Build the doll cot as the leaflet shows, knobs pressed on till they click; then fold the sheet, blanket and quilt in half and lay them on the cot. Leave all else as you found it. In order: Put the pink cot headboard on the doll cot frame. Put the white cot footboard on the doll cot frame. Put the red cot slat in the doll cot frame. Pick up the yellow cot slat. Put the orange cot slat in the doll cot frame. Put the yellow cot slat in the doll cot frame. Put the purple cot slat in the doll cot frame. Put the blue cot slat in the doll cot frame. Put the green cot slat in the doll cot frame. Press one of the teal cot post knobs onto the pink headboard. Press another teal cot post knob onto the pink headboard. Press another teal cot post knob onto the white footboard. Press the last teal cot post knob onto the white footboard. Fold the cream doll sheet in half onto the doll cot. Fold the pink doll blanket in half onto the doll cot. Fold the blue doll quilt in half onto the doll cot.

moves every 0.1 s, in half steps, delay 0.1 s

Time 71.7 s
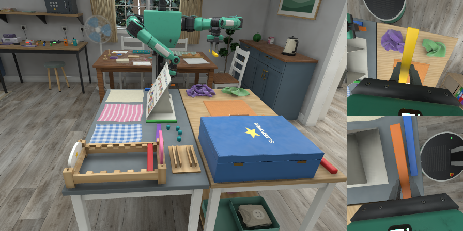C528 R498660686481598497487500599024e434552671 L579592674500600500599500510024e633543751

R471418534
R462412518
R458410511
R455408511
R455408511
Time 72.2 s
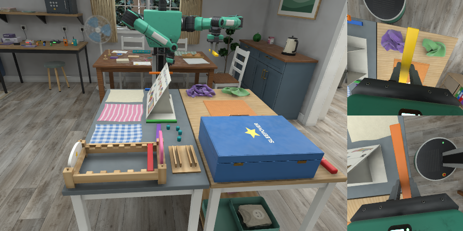C528 R491637693481598497487501599024e424536671 L579591674500600500599500510024e633542750

R453412507
R443422499
R433436489e423454516
R422448479e414462519
R415452471e405470524
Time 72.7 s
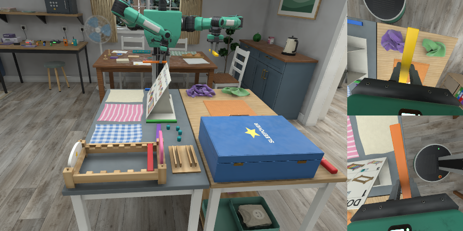C528 R477616694481598497487500599024e406521675 L579591674500600500599500510024e633542751

R414456472e401478529
R414456472e402480535
R415456471501502502500
R415456471
R419458474
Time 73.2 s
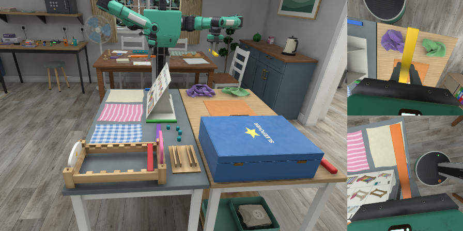C528 R455604686481598498488500599024e379514683 L579591674500600500599500510024e633542751

R425460475
R437466480e439494541
R448472482
R461480489
R472486491
